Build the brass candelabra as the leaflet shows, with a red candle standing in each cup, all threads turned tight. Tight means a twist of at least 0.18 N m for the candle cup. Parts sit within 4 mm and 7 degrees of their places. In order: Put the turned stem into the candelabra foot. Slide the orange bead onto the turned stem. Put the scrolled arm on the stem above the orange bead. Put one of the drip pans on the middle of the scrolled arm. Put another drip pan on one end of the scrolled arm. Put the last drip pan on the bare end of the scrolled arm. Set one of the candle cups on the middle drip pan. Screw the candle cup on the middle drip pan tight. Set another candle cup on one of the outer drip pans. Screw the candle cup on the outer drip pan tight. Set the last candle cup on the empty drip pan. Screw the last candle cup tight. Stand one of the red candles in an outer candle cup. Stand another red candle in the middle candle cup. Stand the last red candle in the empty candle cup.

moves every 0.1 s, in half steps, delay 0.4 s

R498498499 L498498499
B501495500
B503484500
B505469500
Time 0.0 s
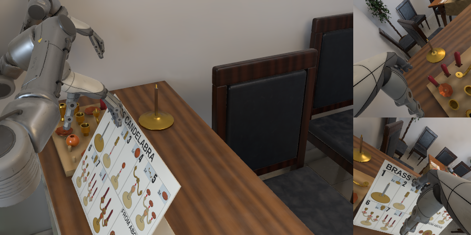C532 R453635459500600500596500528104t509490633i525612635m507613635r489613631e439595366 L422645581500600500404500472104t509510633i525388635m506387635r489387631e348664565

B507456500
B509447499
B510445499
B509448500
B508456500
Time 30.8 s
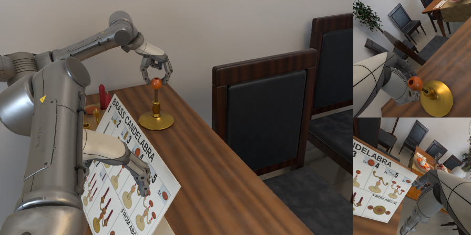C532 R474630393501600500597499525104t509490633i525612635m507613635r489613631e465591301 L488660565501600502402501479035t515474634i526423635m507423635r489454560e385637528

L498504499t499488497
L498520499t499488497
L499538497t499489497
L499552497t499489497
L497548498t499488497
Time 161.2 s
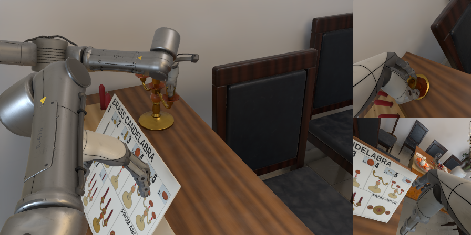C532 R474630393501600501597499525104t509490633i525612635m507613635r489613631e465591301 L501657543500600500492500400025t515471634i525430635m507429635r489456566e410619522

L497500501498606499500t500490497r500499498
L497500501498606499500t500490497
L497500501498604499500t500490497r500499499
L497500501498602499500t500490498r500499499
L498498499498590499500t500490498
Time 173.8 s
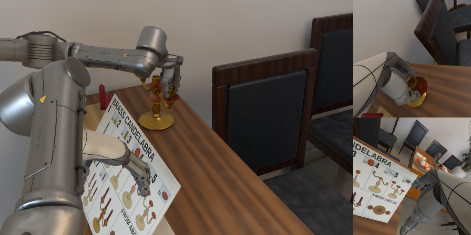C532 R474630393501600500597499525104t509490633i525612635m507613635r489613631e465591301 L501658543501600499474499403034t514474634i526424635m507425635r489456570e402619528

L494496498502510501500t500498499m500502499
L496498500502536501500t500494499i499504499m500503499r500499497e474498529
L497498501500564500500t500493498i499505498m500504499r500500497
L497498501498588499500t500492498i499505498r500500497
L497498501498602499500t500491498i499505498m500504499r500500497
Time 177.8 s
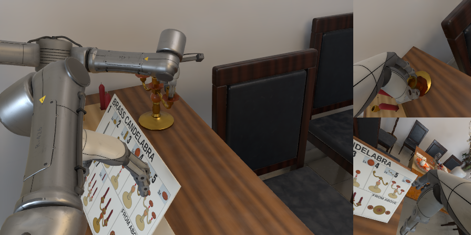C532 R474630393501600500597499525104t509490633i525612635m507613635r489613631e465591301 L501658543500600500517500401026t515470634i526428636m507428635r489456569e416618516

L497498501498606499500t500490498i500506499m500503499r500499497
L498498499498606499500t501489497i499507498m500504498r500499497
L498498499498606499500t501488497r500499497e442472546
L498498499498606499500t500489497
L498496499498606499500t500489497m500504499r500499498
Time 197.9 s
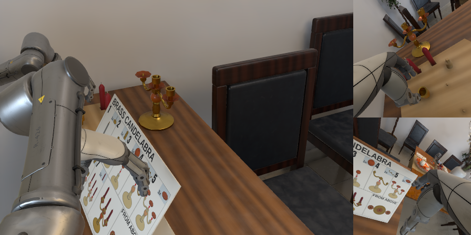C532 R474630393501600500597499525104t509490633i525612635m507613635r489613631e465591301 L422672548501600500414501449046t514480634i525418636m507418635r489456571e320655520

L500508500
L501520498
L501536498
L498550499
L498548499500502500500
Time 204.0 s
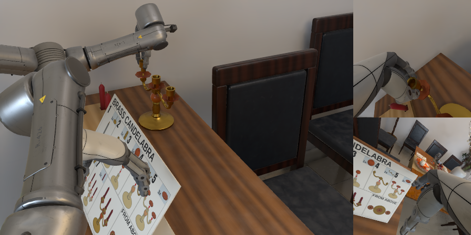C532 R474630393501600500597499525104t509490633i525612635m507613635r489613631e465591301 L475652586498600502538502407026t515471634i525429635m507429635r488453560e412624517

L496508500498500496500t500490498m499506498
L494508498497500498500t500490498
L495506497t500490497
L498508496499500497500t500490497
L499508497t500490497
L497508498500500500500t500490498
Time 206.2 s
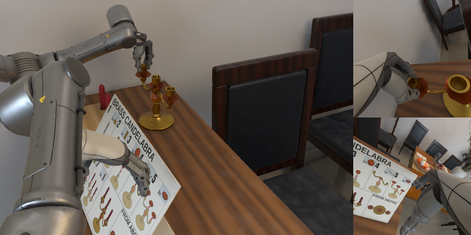C532 R474630393501600500597499525104t509490633i525612635m507613635r489613631e465591301 L475657586499600500445500416025t515471634i525429635m507429635r488453560e388636527

L498498499499592497500t500489498
L499498497498574499500t500489497
L499498497498552499500t500493498i500503499m500503499
L499498497498528499500t500498500i500501500m500501500
L499498497498504499500t500501500i500499500m500499500
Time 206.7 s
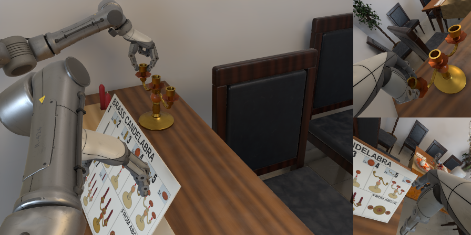C532 R474630393501600500597499525104t509490633i525612635m507613635r489613631e465591301 L475657586499600501400500493025t515471634i525429635m507429634r488453560e380627537

L499498497500478500500
L499498497500452500500i500498500m500498500
L498498496500426500500t500501500
L498498496500408500500i500498500m500498500
L498496496501400498500
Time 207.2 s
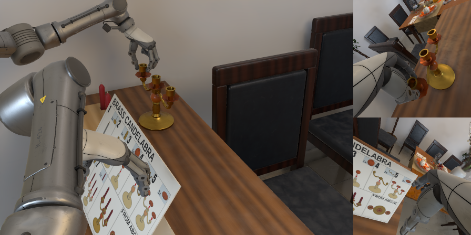C532 R474630393501600500597499525104t509490633i525612635m507613635r489613631e465591301 L475657586500600500402500521028t515473634i526429635m507428635r488453560e386618538

L500496496501398498500i500498500r500501502
L500498496502398501500m500499500r500502505
L501498498502398501500t500501500r501503507
L501496498502398501500i500499500m500499501r501502507
L499496497502400501500r500501505
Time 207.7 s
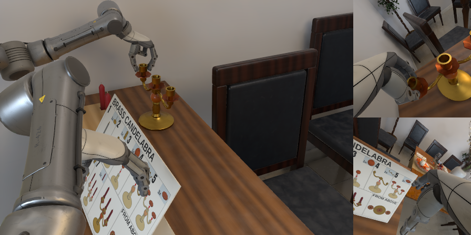C532 R474630393501600500597499525104t509490633i525612635m507613635r489613631e465591301 L475657586500600499415500448031t515473634i526426635m507426635r488453560e378631536

L498496496501398503500r500500503
L498496496502404504500t500497500i500502500m500502500r500500503
L499496494502424504500t501495500i500504500m500505500r500500502
L499496494501450503500t500499500i500504500m500505500
L497494498501476503500t500501500i500504500m500504500
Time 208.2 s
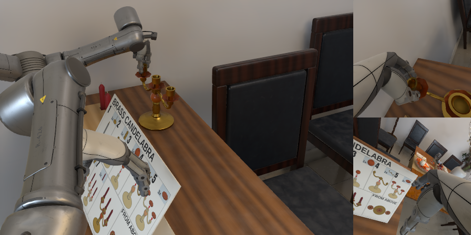C532 R474630393501600500597499525104t509490633i525612635m507613635r489613631e465591301 L475657586502600499492499400034t514475634i526424635m507425635r489456569e393635525

L497496498502498501500t500497499i499500500m500501499
L497496498500522500500t501492498i499501499m500503498r500500497
L497498498500546500500t501493499m500502499
L498498499500572500500t500494499i500501500r500500497
L498498499500590500500t500494499i500502500m500504499r500500497e420538539
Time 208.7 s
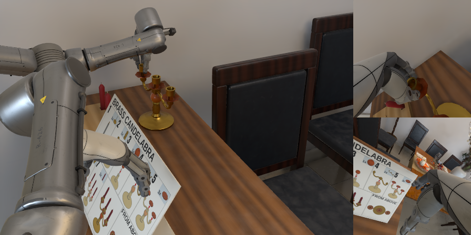C532 R474630393501600500597499525104t509490633i525612635m507613635r489613631e465591301 L475657586500600500541500409029t515474634i526429635m507429636r489456571e411625517

L497498498500598500500t500493499r500500497
L498498499498598499500t500491498i500503499m499505498r500500497
L498498499498598499500t500490498r500499497
L498498499499598497500t500489497i500503499m500506498r500499497
L498498499499598497500t500489497r500499497
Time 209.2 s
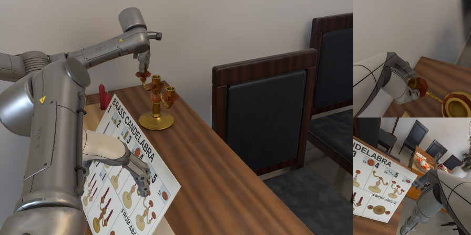C532 R474630393501600500597499525104t509490633i525612635m507613635r489613631e465591301 L475657586499600500483500401026t515471634i525429635m507429635r489456567e397634523

L498496499499600497500t500489497r500499497
L498496499498600499500t500489497
L498496499498592499500t500489497r500499498
L499496497498572496500t500489498r500499499
L499496497498550496500t500493499i500502500m500503499
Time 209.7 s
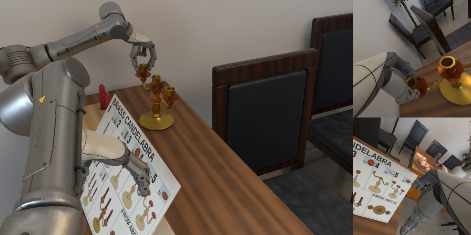C532 R474630393501600500597499525104t509490633i525612635m507613635r489613631e465591301 L475657586499600500412499453025t515471634i525430634m507429635r489455562e380633533

L499496497498528499500t500498500i500501500m500501500r500500501
L499496497500504500500t500500499i500499500m500499500r500501501
L499496497500478500500m500499500
L498498499500454500500t500500499i500498500m500499500
L498498499500430500500t500501500i500498500m500498500
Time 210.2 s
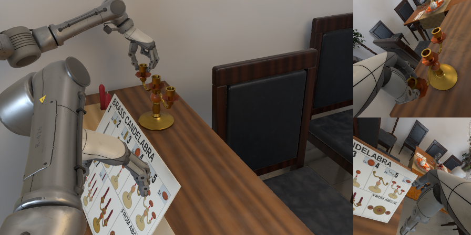C532 R474630393501600500597499525104t509490633i525612635m507613635r489613631e465591301 L475657586500600500401500517026t515471634i526430635m507429635r489454560e383620538

L498496496501412498500i500498500
L499496494501404498500i500499500
L500498496500402500500
L501498498502402501500i500499500m500498500r500501504
L499498497502400501500r500501506
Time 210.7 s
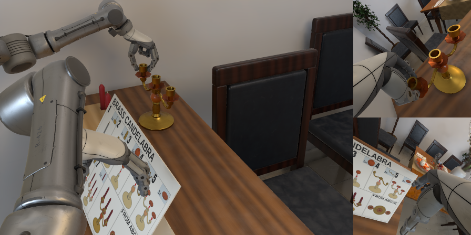C532 R474630393501600500597499525104t509490633i525612635m507613635r489613631e465591301 L475657586499600500403499478030t515474633i526428635m507427635r489455561e379626538

L498496496502400501500r500501506
L498496496502400501500
L498498496501402503500i500499500
L498498496501408503500t500499501i500500501m500502500r500501504
L498496496502428504500t501496501i500503501m500505500
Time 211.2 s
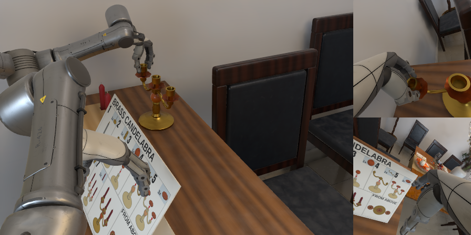C532 R474630393501600500597499525104t509490633i525612635m507613635r489613631e465591301 L475657586501600499458499409032t515474634i526426635m507425635r489456566e385635530

L498496496502450504500
L495496497501474503500t501495500i500505500m500504500
L495496497499498502500i500501499m500501499
L497496498500524500500t501492498i499502499m499503499r500499497
L498498499500546500500t501491498i499502499r500500497
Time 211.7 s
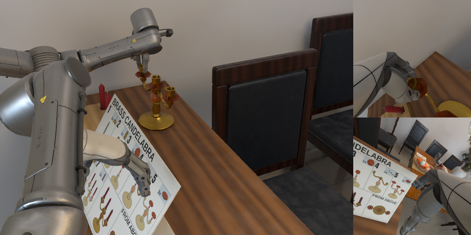C532 R474630393501600500597499525104t509490633i525612635m507613635r489613631e465591301 L475657586501600500535500406029t515473635i526427636m507428635r489457571e407628519

L498498499500570500500t501490497i499505499m500505498r500500497
L497498501500590500500t501489497m500506498r500500497e419536540
L497498501500598500500t501488497i500506499r500500497
L498496499500600500500t501487497r500500497
L498496499498600499500t501487497r500499497
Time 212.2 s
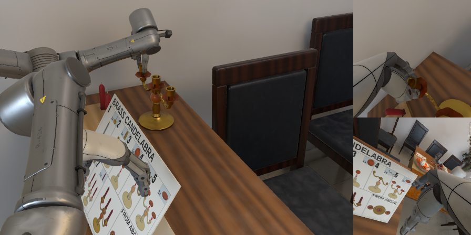C532 R474630393501600500597499525104t509490633i525612635m507613635r489613631e465591301 L475657586500600500519500402026t515470634i525429635m506429635r489457569e405629520

L498498499499600497500t500487497i499504499r500499497
L498498499499598497500t500487497r500499497
L499496497498598499500t500487497r500499497
L499496497498600499500t500487497
L499496497498594496500t500487497r500499498
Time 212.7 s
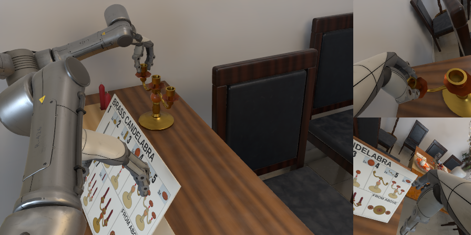C532 R474630393501600500597499525104t509490633i525612635m507613635r489613631e465591301 L475657586499600500435499424024t515471634i526431635m506430635r489456564e385635530

L499496497498574496500t500487497r500498499
L499496497499550497500t500487497
L499496497498526499500t500487497r500499500
Lt500487497
L499496497t500487497
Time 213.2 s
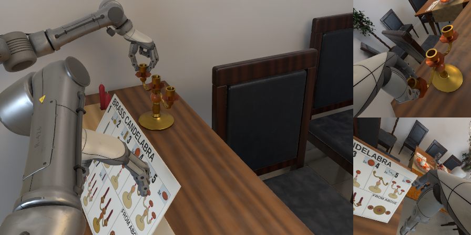C532 R474630393501600500597499525104t509490633i525612635m507613635r489613631e465591301 L475657586500600500400500501025t515471634i525430635m506430635r489454560e380624538

Lt500487497
Lt500491498i500503499m500503499
L499496497501502498500t500498500i500501500m500501500
L499496497501496498500t500501500i500499500m500499500
L499496497500478500500
L499498497500456500500t500500499i500499500m500499500
L499498497500428500500t500501500i500498500m500498500
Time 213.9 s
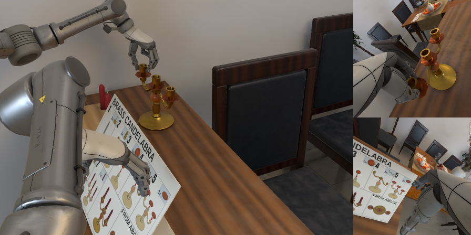C532 R474630393501600500597499525104t509490633i525612635m507613635r489613631e465591301 L475657586500600499402500518025t515471634i526430635m506430635r489453560e384619539

L498498496500410500500t500502500i500496500m500496500
L498498496500404500500t500502500m500497500
L499498497502402501500m500498500r500501503
L500498496502402501500i500499500m500499500r500501505
L499496497502402501500t500499500i500499500r500501506
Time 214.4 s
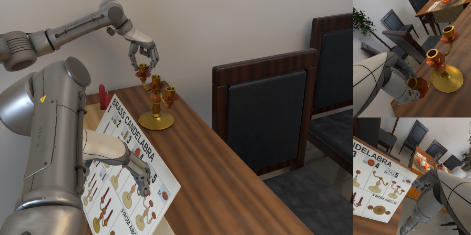C532 R474630393501600500597499525104t509490633i525612635m507613635r489613631e465591301 L475657586500600499401500486029t515474634i526429635m506428635r489453560e379625538

L499498497502402501500r500501506
L499498497502402501500r500501505
L498496496501400503500r500502504
L498496496502406504500t501497500i500502500m500502500r500502503
L498496496502426504500t501494500i500504500m500504500r500501502
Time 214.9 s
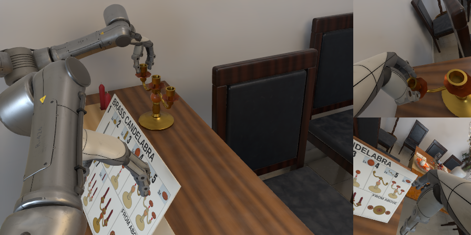C532 R474630393501600500597499525104t509490633i525612635m507613635r489613631e465591301 L475657586501600499450499413034t514475634i526425635m506425635r489454565e384634531

L496496495501450503500i500504500
L496496495501476503500t500499500i500504500m500504500
L495496497501500503500t500497499i499500500m500501500
L497498498499524502500t501492498i499502499m500502499r500500497
L498498499500546500500t501490498
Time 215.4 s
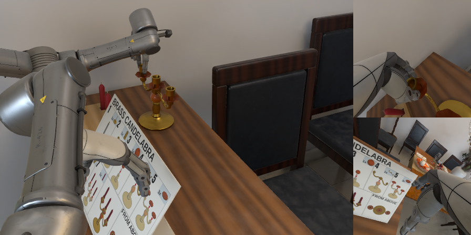C532 R474630393501600500597499525104t509490633i525612635m507613635r489613631e465591301 L475657586501600500532500405030t515473634i526426635m506427635r489457571e407628519

L497498501500570500500t501490498i500504499m500504499r500500497
L497498501498590499500t501489497i500504499r500500497e416536541
L498498499498598499500t501488497i500505499m500505498r500500497
L498498499499598497500t501488497r500500497
L498498499499598497500t500488497r500499497
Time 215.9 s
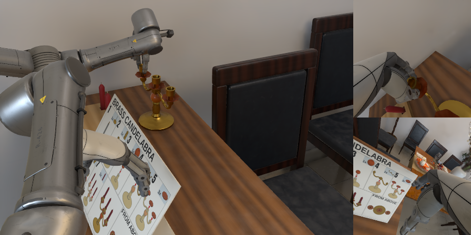C532 R474630393501600500597499525104t509490633i525612635m507613635r489613631e465591301 L475657586500600500525500403026t515470634i525428635m506428635r489456569e405629520

L498498499499600497500t500488497r500499497
L500498500498600499500t500488497r500499497
L501496498498600499500t500488497r500499497
L501496498499598497500t500488497
L501496498499592497500t500488497r500499498
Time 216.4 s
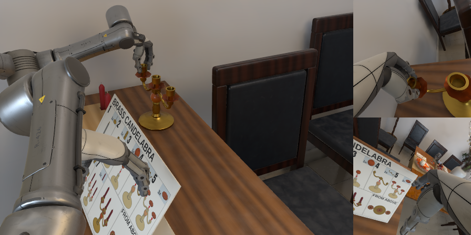C532 R474630393501600500597499525104t509490633i525612635m507613635r489613631e465591301 L475657586499600500442500418024t515470634i526430635m506429635r489456565e384635531

L499496497499574497500t500487497r500499499
L500496496499552497500t500492498i500502499m500502499
L500496496498528499500t500498500i500501500m500501500r500500501
L501496498498504499500t500501500i500499500m500499500r500501501
L499496497498478499500
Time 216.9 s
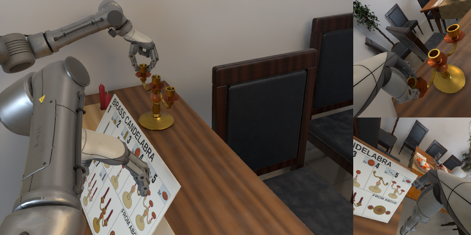C532 R474630393501600500597499525104t509490633i525612635m507613635r489613631e465591301 L475657586499600501400499494025t515470634i526430635m506430634r489455561e380624538

L499498497500454500500i500498500m500498500
L499498497500428500500t500500499i500498500m500498500
L498498496501410498500t500501499i500497500m500498500
L499496494501404498500i500499500
L500496496500402500500t500501500
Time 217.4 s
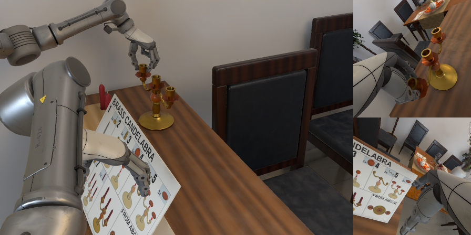C532 R474630393501600500597499525104t509490633i525612635m507613635r489613631e465591301 L475657586500600500401500511028t515473634i526429635m506429634r489455561e382620539

L499498497500400500500i500499500m500499500r500501504
L499498497502400501500m500498501r500501506
L498498499502402501500i500498501r500502507
L499498497502402501500r500501506
L498498496501400503500
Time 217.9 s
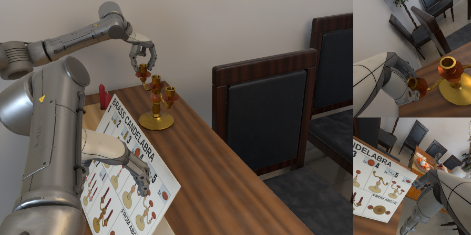C532 R474630393501600500597499525104t509490633i525612635m507613635r489613631e465591301 L475657586500600499422499437031t515474634i526427635m506427634r489455561e378632535

L499496494502406504500t500498500i500502500m500502500r500500503
L499496494502426504500t501496501i500506500m500505500
L496496495501450503500
L495496497501476503500t501496500m500504500
L497496498502498501500m500501499
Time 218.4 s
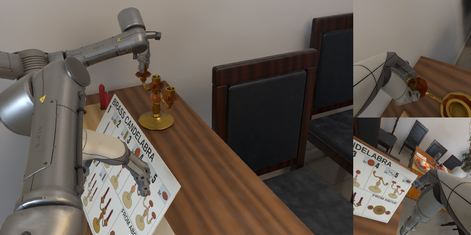C532 R474630393501600500597499525104t509490633i525612635m507613635r489613631e465591301 L475657586502600499503499400034t514475634i526425636m506425635r489457570e398632524

L497496498500522500500t501493498i499503499m500503499r500499498
L497498498500546500500t501488497i499506498m500505498r500500497
L498498499500572500500t501488497r500500497
L498498499500590500500t501487497i499507498m500506498r500500497e416534541
L498496499500598500500t501488497r500500497
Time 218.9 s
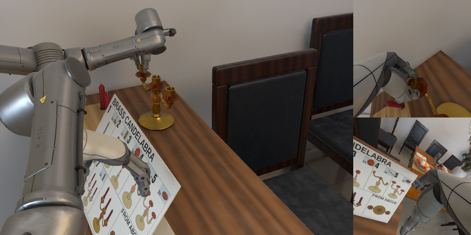C532 R474630393501600500597499525104t509490633i525612635m507613635r489613631e465591301 L475657586500600500540500408026t515472635i526429636m506429636r489457572e409625518

L498496499498598499500t501488497r500500497
L499498497498598499500t501487497r500500497
L499496497499600497500t501487497r500499497
L499496497499598497500t501487497r500499497
L499498497499600497500t501487497r500499497
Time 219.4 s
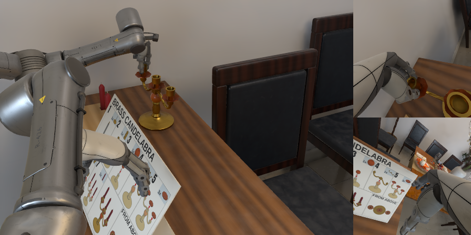C532 R474630393501600500597499525104t509490633i525612635m507613635r489613631e465591301 L475657586499600500475500403024t515471634i526430635m506430635r489456567e391634527

L499496497498600499500t501487497
L499496497497592498500t501487497r500499498
L499496497498572496500t500487497
L500496496499550497500t500491498i499504499m500503499
L499496497498528499500t500498500i500501500m500501500r500500501
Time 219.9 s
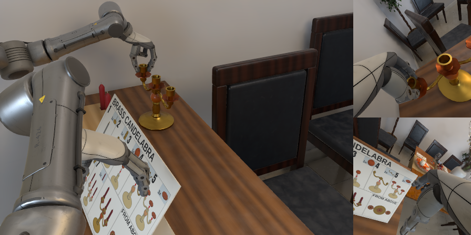C532 R474630393501600500597499525104t509490633i525612635m507613635r489613631e465591301 L475658586499600501408499461024t515471634i526431635m506430635r489455562e377629537

L499496497498504499500t500499500i500499500m500499500r500501501
L499496497500478500500t500500499i500499500m500499500
L497498498500454500500t500500499i500498500m500498500
L497498498500428500500i500498500m500498500
L498498496500410500500t500503500i500496500m500496500
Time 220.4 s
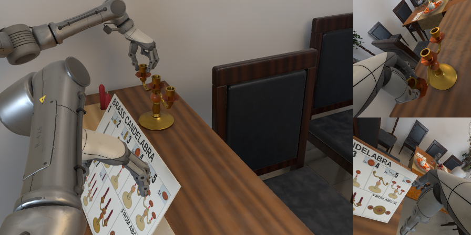C532 R474630393501600500597499525104t509490633i525612635m507613635r489613631e465591301 L475657586500600500402500518025t515472634i526431635m506430635r489455561e383618539

L500498496501404498500
L500498496503402499500t500502500i500497500r500500502
L499498497502400501500m500499500r500501505
L499498497502402501500t500499500r500501506
L499498497502402501500r500501506
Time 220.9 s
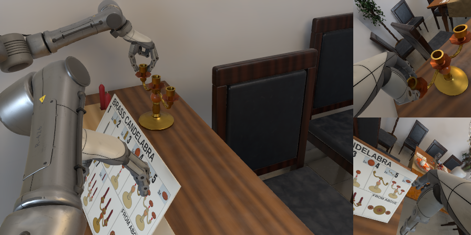C532 R474630393501600500597499525104t509490633i525612635m507613635r489613631e465591301 L475657586500600499405499468030t515474634i526428635m506427635r489455562e376627538

L497498498501402503500r500500505
L498496496501400503500
L499496494501406503500t500498500i500502500m501502500r500500502
L499496494501426503500t501495500i500505500m501504500
L496496495501450503500m500504500
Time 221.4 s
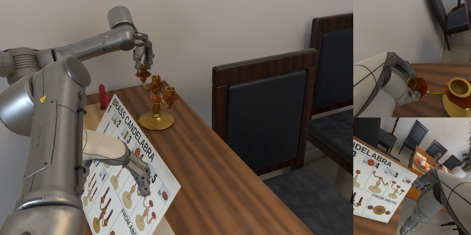C532 R474630393501600500597499525104t509490633i525612635m507613635r489613631e465591301 L475657586501600499467500406034t514475634i526425635m506425635r489457568e387634529

L495496497501476503500t501496500i500504500m500504500
Li500501500m500501500
Lt500494499i499503499m500503499r500500498
Lt501489497i499505498m500504498r500500497
L498498496500506500500t501489497r500500497
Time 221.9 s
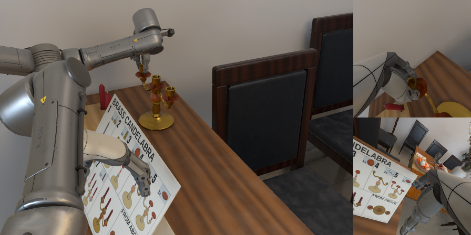C532 R474630393501600500597499525104t509490633i525612635m507613635r489613631e465591301 L475657586501600500539499408028t515472634i526429635m507428635r489457571e408625519

L497496498500522500500t501488497i499506499m500506498r500500497
L496496500500544500500t501489497r500500497
L496498500500572500500t500489497r500500497
L496498500501590498500t500488497r500499497e413534546
L496498500501598498500t501488497i499506498r500499497
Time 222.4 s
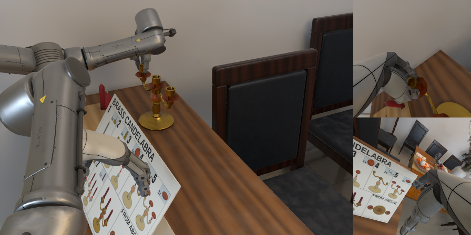C532 R474630393501600500597499525104t509490633i525612635m507613635r489613631e465591301 L475657586500600500540500408025t515470634i526429635m507429635r489457569e409625519

L496498500498598499500t501488497r500499497
L497498498498598499500t500488497r500499497
L497498498498600499500t500488497
L497498498498600499500t500488497r500499498
L497498498498598499500t500488497r500498499
